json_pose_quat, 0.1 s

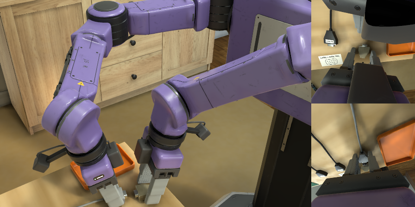R 528 -99 21, -23 10 -97, -39 -92 0, 30. L 462 -69 16, 23 -10 -97, -40 -92 0, 46. Camera 777 311 569, -54 -62 -57, -75 66 0
{"right": {"position": [0.528, -0.099, 0.021], "rotation": [0.027, -0.972, 0.197, 0.126], "gripper": 0.030}, "left": {"position": [0.462, -0.069, 0.016], "rotation": [0.027, 0.971, -0.202, 0.126], "gripper": 0.046}}

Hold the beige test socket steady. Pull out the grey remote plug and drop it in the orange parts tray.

{"right": {"position": [0.519, -0.123, 0.053], "rotation": [0.020, -0.980, 0.148, 0.131], "gripper": 0.000}, "left": {"rotation": [0.025, 0.971, -0.203, 0.124], "gripper": 0.050}}
